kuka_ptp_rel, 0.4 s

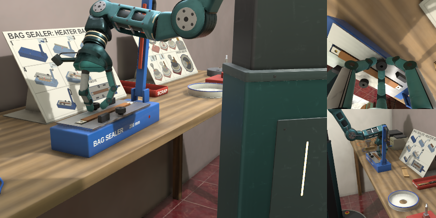R joints -50 18 81 40 -102 88, 278 347 83, 1 1 -100, 86 -51 0, 26, tips 0 -22 153, 19 11 153, -18 11 153. Torso joints 807. Base. Camera -702 353 326, 95 -19 -26, -20 -98 0

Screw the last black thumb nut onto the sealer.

PTP_REL {A1 0.15, A2 -2.39, A3 3.74, A4 0.18, A5 5.73, A6 8.84}
GRIP(7.8)
SET_thumb({thumb_x 0.0, thumb_y 5.1, thumb_z -2.7})
SET_index({index_x -5.4, index_y -3.3, index_z -3.3})
SET_middle({middle_x 5.4, middle_y -2.6, middle_z -3.1})
